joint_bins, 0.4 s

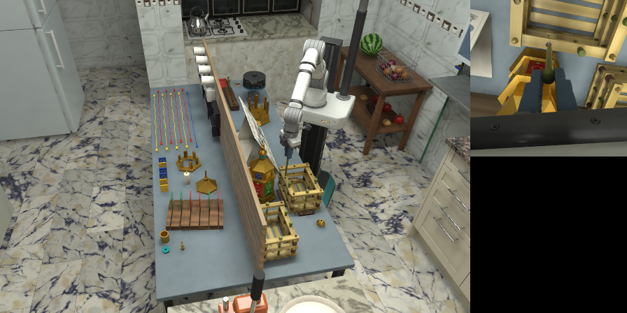R joints -5 40 82 0 58 43, 677 53 263, 0 0 -100, 62 78 0, 14. Torso joints 600. Base. Camera 1992 410 1369, -69 -34 -64, -44 90 0

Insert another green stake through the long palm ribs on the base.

129 131 125 130 131 124 19 128 128 128 128
